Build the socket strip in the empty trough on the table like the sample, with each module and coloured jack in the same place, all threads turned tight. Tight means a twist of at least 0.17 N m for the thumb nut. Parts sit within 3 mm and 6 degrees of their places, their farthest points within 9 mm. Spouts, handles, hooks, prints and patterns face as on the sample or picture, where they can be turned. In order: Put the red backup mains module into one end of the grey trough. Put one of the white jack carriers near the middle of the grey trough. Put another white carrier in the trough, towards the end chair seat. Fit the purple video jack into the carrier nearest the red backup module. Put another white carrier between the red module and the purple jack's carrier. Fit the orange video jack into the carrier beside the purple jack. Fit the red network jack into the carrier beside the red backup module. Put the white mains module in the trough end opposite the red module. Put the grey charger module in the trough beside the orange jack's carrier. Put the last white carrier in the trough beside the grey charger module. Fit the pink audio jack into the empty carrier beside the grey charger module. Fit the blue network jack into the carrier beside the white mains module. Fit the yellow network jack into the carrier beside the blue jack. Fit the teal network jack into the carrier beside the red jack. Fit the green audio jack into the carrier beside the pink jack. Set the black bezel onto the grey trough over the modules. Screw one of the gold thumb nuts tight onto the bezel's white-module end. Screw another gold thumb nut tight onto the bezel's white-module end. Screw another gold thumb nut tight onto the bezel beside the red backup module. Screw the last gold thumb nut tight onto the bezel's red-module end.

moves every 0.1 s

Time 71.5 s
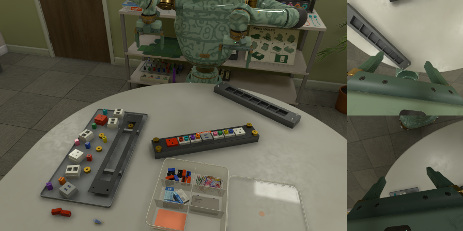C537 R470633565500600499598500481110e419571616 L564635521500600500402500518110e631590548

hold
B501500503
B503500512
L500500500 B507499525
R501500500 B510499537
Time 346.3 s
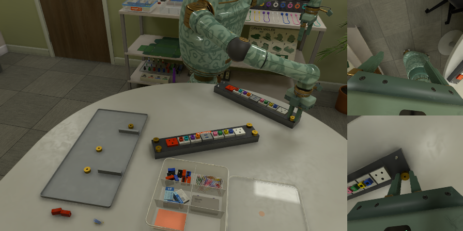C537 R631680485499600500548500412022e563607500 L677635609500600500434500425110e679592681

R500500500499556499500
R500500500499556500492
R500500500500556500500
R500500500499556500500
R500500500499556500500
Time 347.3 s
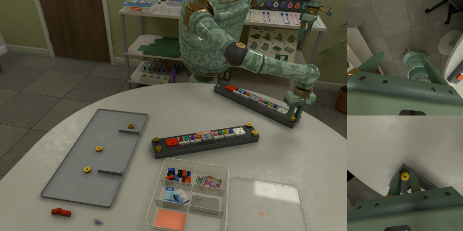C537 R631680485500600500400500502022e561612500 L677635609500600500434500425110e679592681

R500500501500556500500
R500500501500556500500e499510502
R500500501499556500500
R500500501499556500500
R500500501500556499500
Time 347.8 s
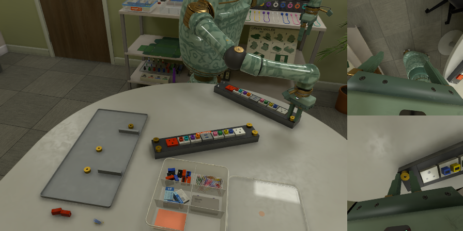C537 R631680485499600500451500587022e561617501 L677635609500600500434500425110e679592681

R500500501500553499500
R500500501500538499500
R500500501500522500500
R500500500500513500500
R500500500500512500500
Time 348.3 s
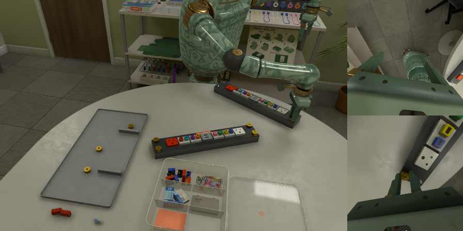C537 R631680485500600500511500599022e561619502 L677635609500600500434500425110e679592681

R500500500500512500500
R500500500500511500500
R500500500500507500500
hold
hold
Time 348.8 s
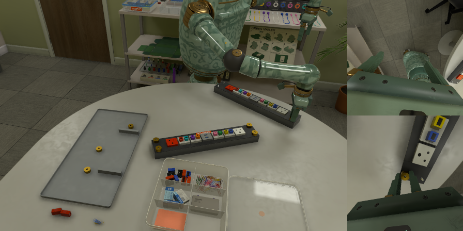C537 R631680485500600500527500596022e561620502 L677635609500600500434500425110e679592681

R500499501500486500513
R500499501500470500500
R500499501500457500500
R499499500500448500500
R499499500500444500500
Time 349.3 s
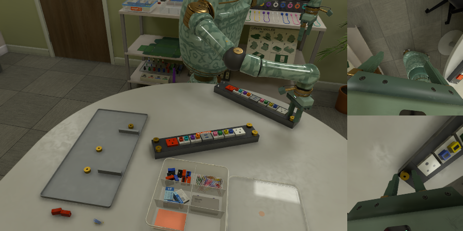C537 R631680485500600500478500598035e561617501 L677635609500600500434500425110e679592681

R499500500501443500500
R500499500501443500500
R500499500500443500500
R500499500500443500500
R499500500500443500500
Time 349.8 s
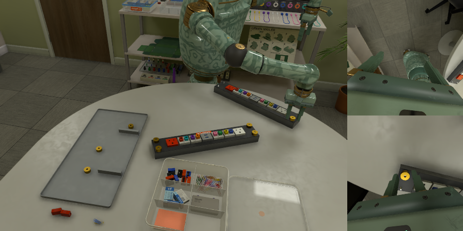C537 R631680485500600500402500518035e561613500 L677635609500600500434500425110e679592681

R499499500501443500500
R499499500501443500500
R500500500500444500500
R500499500500443500500
R500499501501443500500
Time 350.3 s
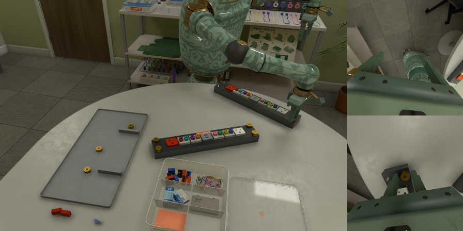C537 R631680485500600500436500423035e562609500 L677635609500600500434500425110e679592681

R500499501501443500500
R500500500500443500500
R499500500500443500500
R500499500501443500500
R500499500501443500500
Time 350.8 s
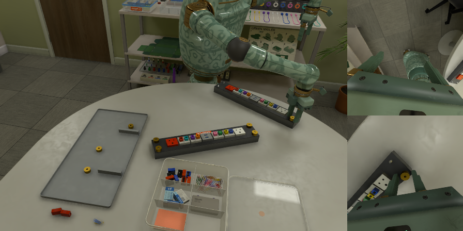C537 R631680485500600500536500407035e563606500 L677635609500600500434500425110e679592681

R499499501501443500500
R499499501501445500500e499500500
R500499500500452500500
R500500500500461500500
R500500500500478500500
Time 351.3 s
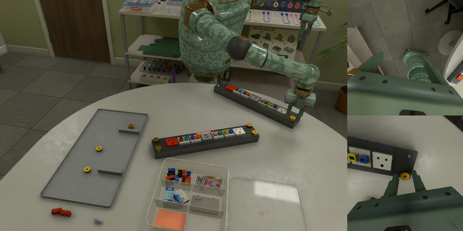C537 R631680485500600500596500473035e563605500 L677635609500600500434500425110e679592681

R499499500500492500500
hold
hold
R500500500500515500480
R500500500500530500500
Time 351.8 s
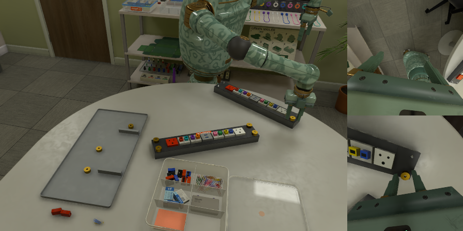C537 R631680485500600500597500477035e563605500 L677635609500600500434500425110e679592681

R500499500500543500500
R500499500500552500500
R500499500499556500500
R500499500499556500492
R500499500499557499500
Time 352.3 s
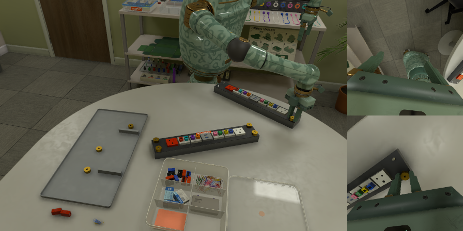C537 R631680485500600500535500406023e563607500 L677635609500600500434500425110e679592681

R500499500499557499500
R500499500499557500500
R500499500499557500500
R500499500499557500500
R500499500499557500500
